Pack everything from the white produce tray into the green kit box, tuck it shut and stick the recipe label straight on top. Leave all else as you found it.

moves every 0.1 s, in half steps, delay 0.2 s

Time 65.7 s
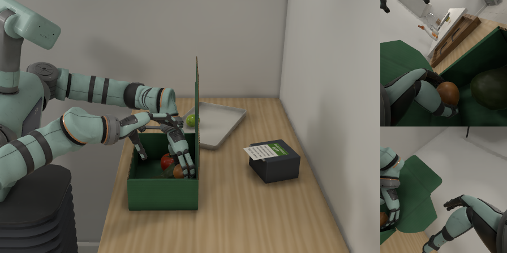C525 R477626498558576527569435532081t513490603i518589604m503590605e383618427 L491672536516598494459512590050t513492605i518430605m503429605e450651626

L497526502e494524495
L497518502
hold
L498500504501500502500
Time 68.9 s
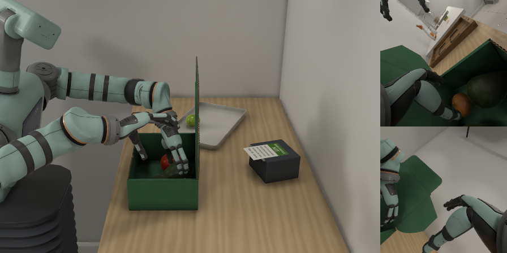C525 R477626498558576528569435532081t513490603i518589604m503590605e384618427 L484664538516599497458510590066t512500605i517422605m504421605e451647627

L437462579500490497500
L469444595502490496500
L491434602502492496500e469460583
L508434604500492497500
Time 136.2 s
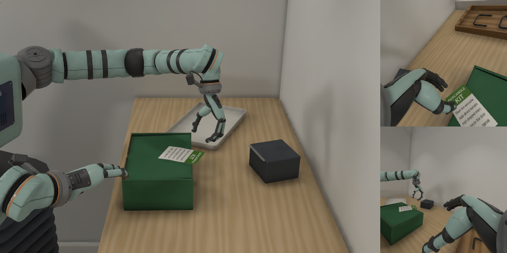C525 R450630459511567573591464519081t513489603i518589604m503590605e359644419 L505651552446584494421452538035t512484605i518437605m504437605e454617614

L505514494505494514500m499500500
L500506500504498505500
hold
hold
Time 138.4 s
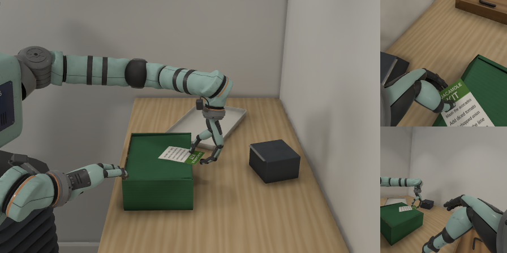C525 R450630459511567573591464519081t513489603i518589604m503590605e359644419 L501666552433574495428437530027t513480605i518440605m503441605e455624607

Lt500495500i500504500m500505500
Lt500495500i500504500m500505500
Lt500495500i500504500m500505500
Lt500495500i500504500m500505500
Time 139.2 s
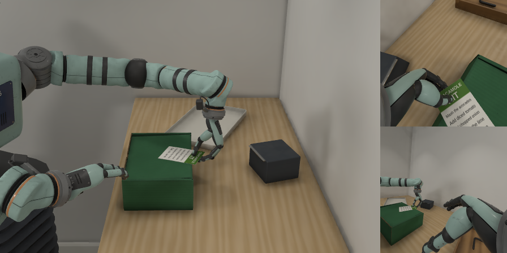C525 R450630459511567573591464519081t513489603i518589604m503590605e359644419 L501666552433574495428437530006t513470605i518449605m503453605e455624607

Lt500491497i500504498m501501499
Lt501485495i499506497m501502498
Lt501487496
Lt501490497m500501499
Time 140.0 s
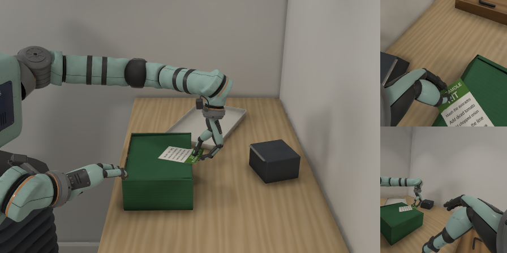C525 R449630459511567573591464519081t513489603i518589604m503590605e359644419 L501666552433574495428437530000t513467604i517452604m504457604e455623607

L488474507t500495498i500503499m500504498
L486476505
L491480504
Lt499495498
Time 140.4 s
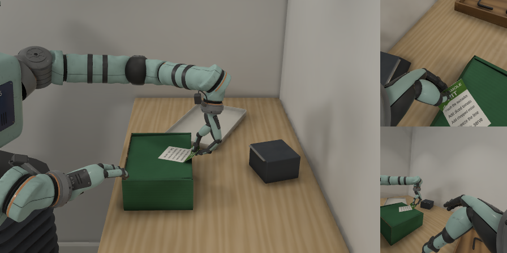C525 R450630459511567573591464519081t513489603i518589604m503590605e359644419 L500662553433574495428437530000t514464603i517454604m503456605e455621609

hold
hold
L492488503
L486480505
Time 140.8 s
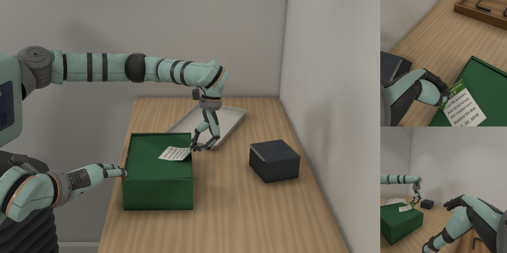C525 R450630459511567573591464519081t513489603i518589604m503590605e359644419 L499659553433574495428437530000t514464603i517454604m503457605e454620610

L483472508
L479468508i500501500m500505497
L479466508498500501500t499494498i500502500
L480464510
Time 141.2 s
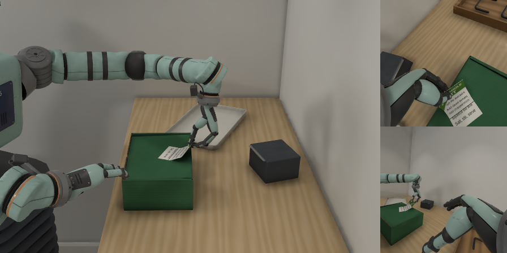C525 R450630459511567573591464519081t513489603i518589604m503590605e359644419 L497656554433574494428437530000t513464603i517454604m503456605e454618613

L480460510t499496499
L479458508t499495499
L482464509m501503499
L486474505
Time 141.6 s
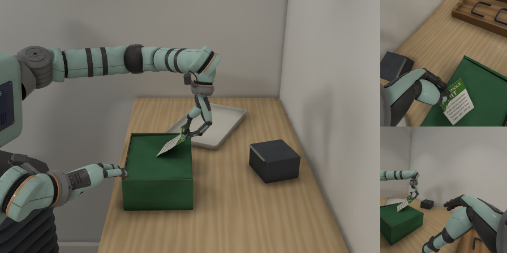C525 R450630459511567573591464519081t513489603i518589604m503590605e359644419 L493649556433574494428437530000t513464604i518454605m503458603e453614617

L492484503
Lt498494497i500504498m500504498
hold
hold
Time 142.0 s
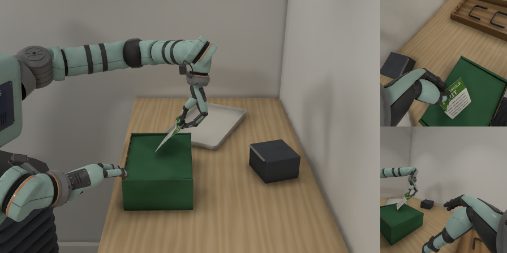C525 R450630459511567573591464519081t513489603i518589604m503590605e359644419 L490643557433574494428437530000t514464604i518454605m504458604e452611619

L491498502498496501500
L481498504496488501500
L468502507494478502500
L457506509492470503500
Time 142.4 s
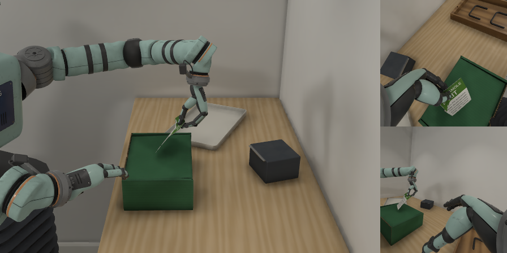C525 R450630459511567573591464519081t513489603i518589604m503590605e359644419 L490643557432573493428437530000t513464604i518454604m503459604e452611620

L454506509491468504500
L459506508491470504500t498492497i500504499m501504498e471508549
L472510506492478503500t498490497i500505499m501505498
L485516504497488502500t498492498i499504499m501504498
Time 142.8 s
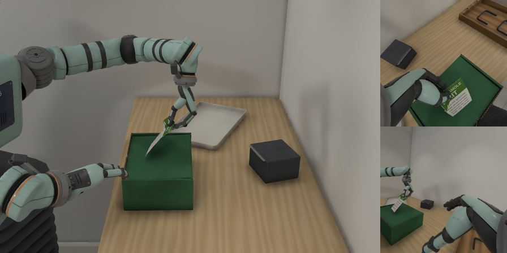C525 R450630459511567573591464519081t513489603i518589604m503590605e359644419 L482645558434571475425437518000t513464604i518454604m503459604e446611631

L498522501498494501500t498494498i499503499
L508524501
L516524501
L517526500
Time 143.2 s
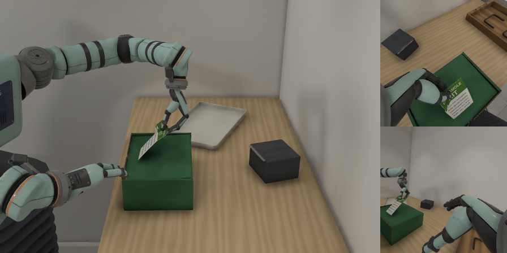C525 R450630459511567573591464519081t513489603i518589604m503590605e359644419 L478649558437569465424436511000t513464604i517454605m504459604e443613636

L517530500
L516530501
L511526502
L507522502
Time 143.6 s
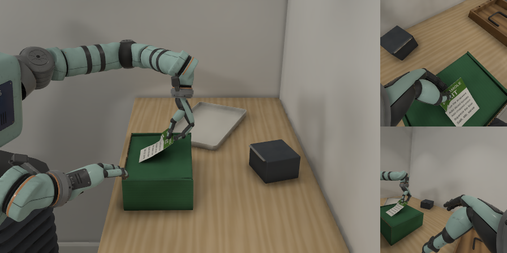C525 R450630459511567573591464519081t513489603i518589604m503590605e359644419 L482655558437569465424436512000t513464604i517454605m504459604e444617634

L503510500
L500500500
hold
hold
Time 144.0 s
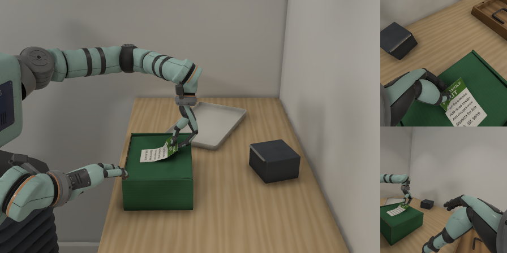C525 R450630459511567573591464519081t513489603i518589604m503590605e359644419 L485660558437569465424436512000t513464604i517454605m504459604e445620633

Lt499497499i500502499m500502499
Lt500499500i500501500m500501500
Lt500501500i500499500m500499500
Lt500502500i500498500m500498500
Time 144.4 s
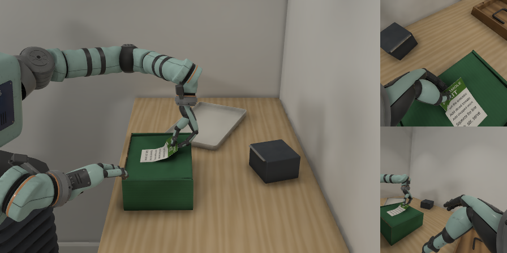C525 R450630459511567573591464519081t513489603i518589604m503590605e359644419 L485660558437569465424436512000t513464604i517454605m504459604e445620633

Lt500502500i500497500m500497500
Lt500503500i500497500m500496500
Lt499509500i500492500m500487501
Lt499513500i500488500m500481501
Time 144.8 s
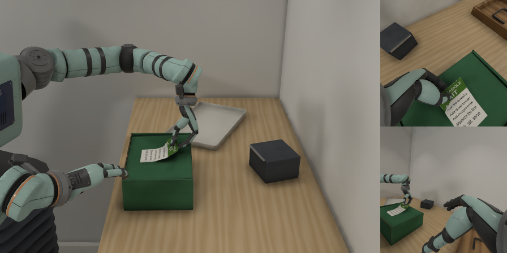C525 R450630459511567573591464519081t513489603i518589604m503590605e359644419 L485660558437569465424436512000t514466604i517452605m504457604e445620633

Li500489500m500481500
Lt500507500i500493500m499486499
Lm499491499
Lt500502500i500497500m499496501
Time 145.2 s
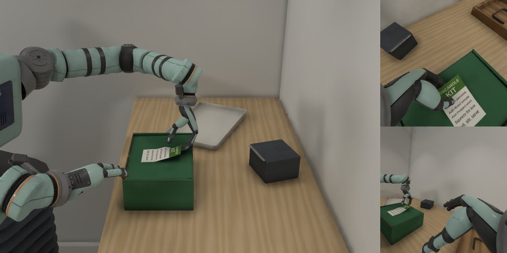C525 R450630459511567573591464519081t513489603i518589604m503590605e359644419 L485660558437569465424436512024t513477604i518440605m504441605e445620633

hold
Li501500500m499499502
L503500500i500503500m500499501
L508500501i500504500m500500501
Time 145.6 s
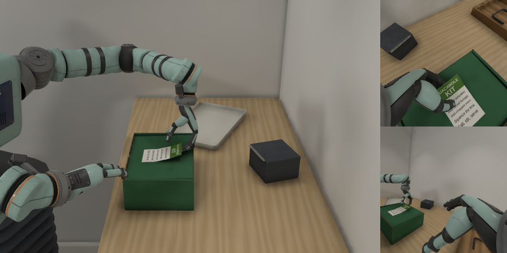C525 R449630459511567573591464519081t513489603i518589604m503590605e359644419 L485660558437569465424436512031t513481604i517437605m503437604e445620633

L516498501
L521498502m500499501
L528498501m500500501
L534496499
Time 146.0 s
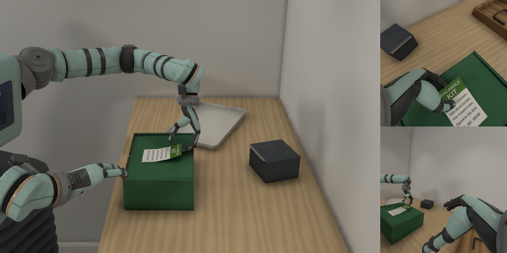C525 R449630459511567573591464519081t513489603i518589604m503590605e359644419 L487660558437569465424436512029t512481604i518440605m503439605e446620632

L537490500
L538482501m500501500
L533476501
L523474501
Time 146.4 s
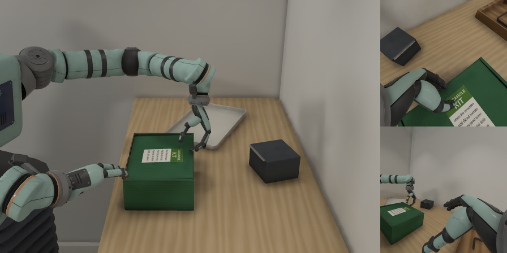C525 R450630459511567573591464519081t513489603i518589604m503590605e359644419 L495660558437569465424436512028t512481604i518441605m503439606e449621626

L510480500
L503490500
hold
hold
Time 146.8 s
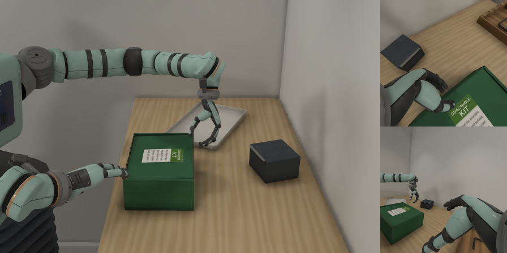C525 R450630459511567573591464519081t513489603i518589604m503590605e359644419 L501655558437569465424436512028t512481604i518441605m504440606e451619622

hold
L496494501499502496500
L493492500499506488500
L490488500500512480500
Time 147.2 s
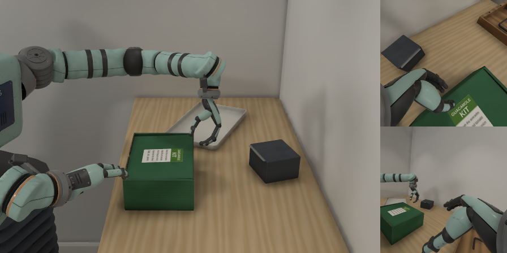C525 R450630459511567573591464519081t513489603i518589604m503590605e359644419 L501655558437570465424437512028t512481604i518441605m504440606e451619621

L486486498499516471500
L483484498498520464500
L480486497497524460500
L479488496496524458500
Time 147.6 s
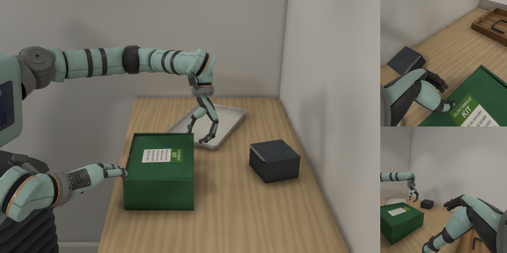C525 R450630459511567573591464519081t513489603i518589604m503590605e359644419 L499654558447580471415451520028t512481604i518441605m504440606e449619626

L481492494498524457500
L480496493498524457500
L480500490498526457500
L480502490498526457500e481528522
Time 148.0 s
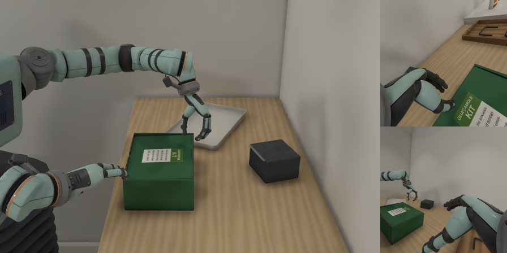C525 R450630459511567573591464519081t513489603i518589604m503590605e359644419 L496652557472593477409482537028t512481604i518441605m504440606e444620634

L480506490498524457500
L482512489498524457500
L480516487497524460500
L482518489498520464500
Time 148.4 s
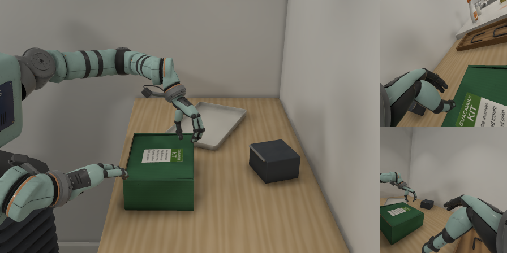C525 R450630459511567573591464519081t513489603i518589604m503590605e359644419 L493654555500598479417512554028t512481604i518441605m504440606e439625641

L485520494499516471500
L489522496498512481500
L492522496499508488500
L494522499
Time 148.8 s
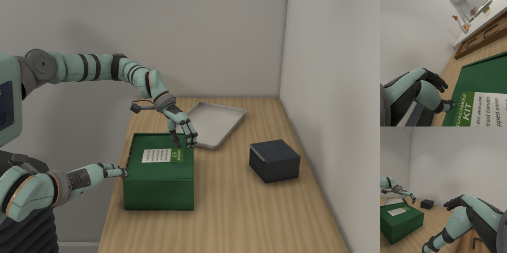C525 R450630459511567573591464519081t513489603i518589604m503590605e359644419 L491658553521595476431532565028t512481604i518441605m504440606e434631645

L496518501
L497508500
hold
hold
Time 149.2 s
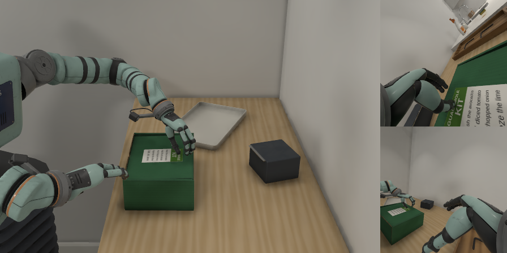C525 R450630459511567573591464519081t513489603i518589604m503590605e359644419 L490663552524594475434535567027t512480604i518441605m504440606e432635645

hold
L494500499
L484500499
L474498502t502502500
L467498502t502503501
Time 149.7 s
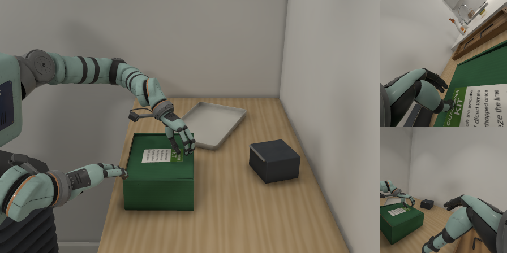C525 R450630459511567573591464519081t513489603i518589604m503590605e359644419 L490663552524594476434534567026t512480604i518441605m504440606e432636645

L463498500t502503501
L464498499t501503501
L466500501
L466500501
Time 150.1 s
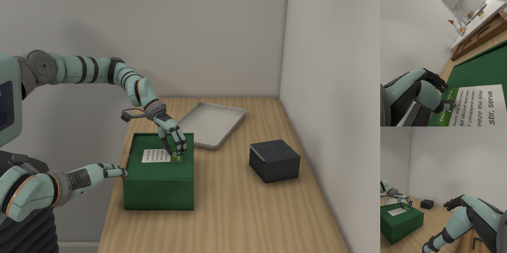C525 R450630459511567573591464519081t513489603i518589604m503590605e359644419 L484663552524594475434534567027t513480604i518441605m504440606e430636647

L464500499t500503500
L466500501
L464498502
L463498500t499502500
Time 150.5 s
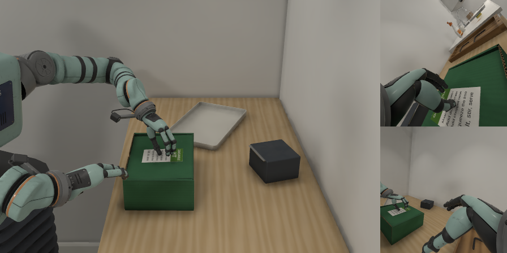C525 R450630459511567573591464519081t513489603i518589604m503590605e359644419 L476663552524594476434534567027t513480605i518441605m504440606e428636649

L467500499
L473500500
L480498500
hold
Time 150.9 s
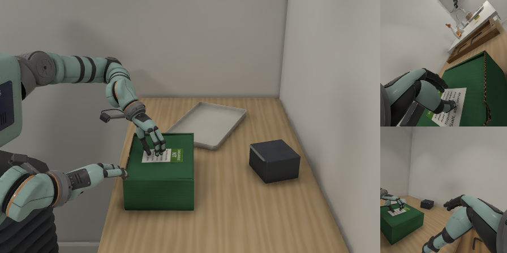C525 R450630459511567573591464519081t513489603i518589604m503590605e359644419 L469663552524594475434535567029t513482604i518441605m504440606e426637651

L496498501
hold
Lt501500500
L498490501t501507500i500494500m500494499
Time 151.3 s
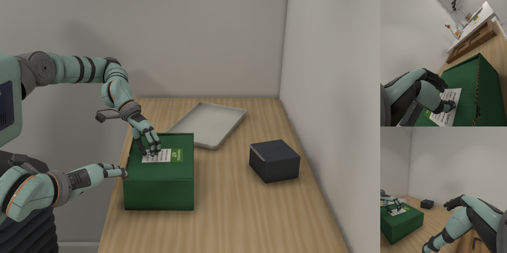C525 R450630459511567573591464519081t513489603i518589604m503590605e359644419 L466663552524594475434534567029t512482604i518441605m504440606e425637651

L498478501t501514500i500488500m500489499
L502460506499498498500t500517500i500484500m500484500
L509438516499496498500t500515500i500484500m500485500
L525432537500492500500t500509500i500490500m500490500
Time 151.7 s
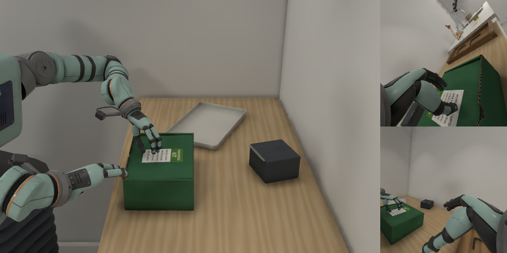C525 R450630459511567573591464519081t513489603i518589604m503590605e359644419 L467660552524594475434534567045t513491605i518432605m503432605e426635651

L545442567500486500500t500504500
L558454589500480500500
L563464595500478500500
L560470587502480499500e460438517
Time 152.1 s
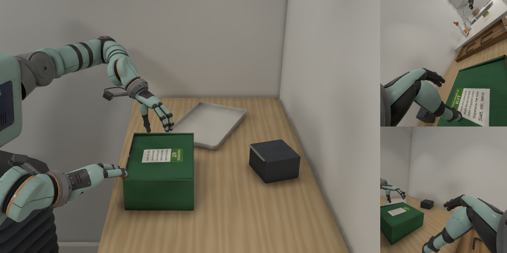C525 R450630459511567573591464519081t513489603i518589604m503590605e359644419 L475648563526594477428535561069t513502605i518420605m503420605e423620657

L552474576502482499500e473472510
L540480560500486500500
L525486541500490500500
L511490524502494499500
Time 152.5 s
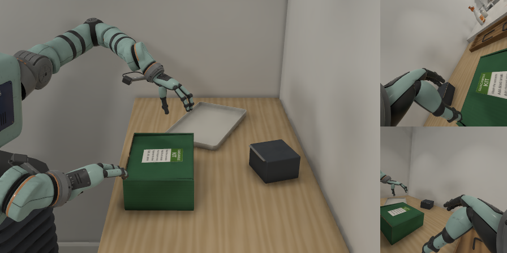C525 R450630459511567573591464519081t513489603i518589604m503590605e359644419 L487642581529594481421534550070t513502605i518420605m503420605e414606661

L502494509
hold
hold
hold
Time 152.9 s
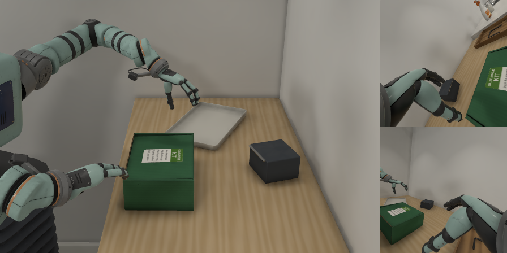C525 R450630459511567573591464519081t513489603i518589604m503590605e359644419 L490641585530594483419534548070t513502605i518420605m503420605e412607662

L497496502
hold
hold
hold
hold
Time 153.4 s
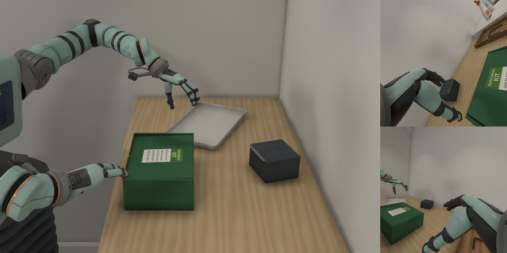C525 R450630459511567573591464519081t513489603i518589604m503590605e359644419 L490641585530594483419534548070t513502605i518420605m503420605e412607662

hold
hold
hold
hold
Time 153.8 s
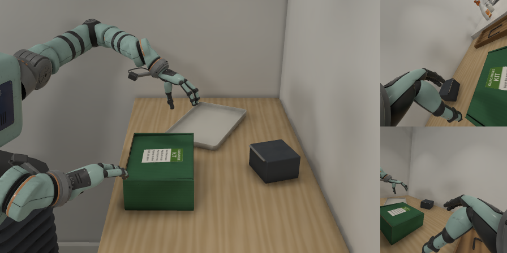C525 R450630459511567573591464519081t513489603i518589604m503590605e359644419 L490641585530594483419534548070t513502605i518420605m503420605e412607662

hold
hold
hold
hold
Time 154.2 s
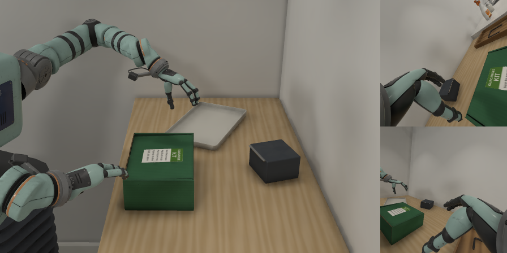C525 R450630459511567573591464519081t513489603i518589604m503590605e359644419 L490641585530594483419534548070t513502605i518420605m503420605e412607662

done
